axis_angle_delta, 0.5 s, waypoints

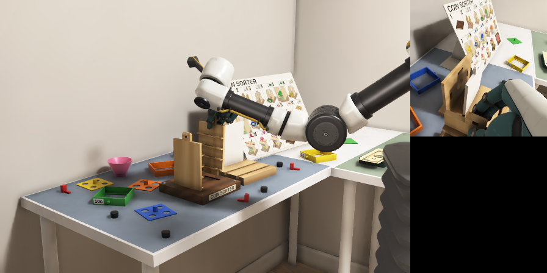R 590 -426 192, 41 -24 -88, -50 -87 0, 3, tips 15 38 125, 23 58 125, 6 56 126, -10 43 56, -22 42 51. Base. Camera 339 992 516, 18 -95 -24, -98 -19 -1

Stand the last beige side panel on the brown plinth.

position: 0.0 0.2 -0.8; rotation: -0.36 0.33 0.87 3.7; gripper: 0.0; thumb: 0.0 1.2 -0.4; index: -0.1 -0.5 -0.1; middle: 0.0 -0.7 -0.3; ring: 0.0 0.0 0.0; little: 0.1 -0.1 0.1
base: 0.0 0.0 0.0
